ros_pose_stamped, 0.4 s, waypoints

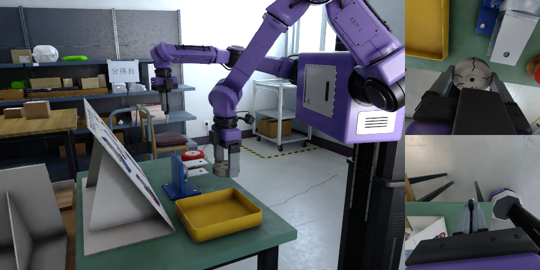R 613 -282 181, 0 0 -100, -88 -47 0, 9. L 440 98 65, 0 0 -100, 29 -96 0, 79. Camera 575 875 385, -9 -96 -27, -99 10 -3
right_pose: {position: {x: 0.6134, y: -0.2820, z: 0.1813}, orientation: {x: -0.856, y: 0.517, z: 0.002, w: 0.001}}
right_gripper: {position: 0.0088}
left_pose: {position: {x: 0.4402, y: 0.0983, z: 0.0647}, orientation: {x: 0.990, y: 0.144, z: 0.002, w: 0.000}}
left_gripper: {position: 0.0793}

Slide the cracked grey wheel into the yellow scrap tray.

right_pose: {position: {x: 0.6132, y: -0.2819, z: 0.1817}, orientation: {x: -0.856, y: 0.517, z: 0.001, w: 0.001}}
right_gripper: {position: 0.0010}
left_pose: {position: {x: 0.4717, y: 0.2196, z: 0.0664}, orientation: {x: 0.989, y: 0.145, z: 0.001, w: -0.001}}
left_gripper: {position: 0.0670}
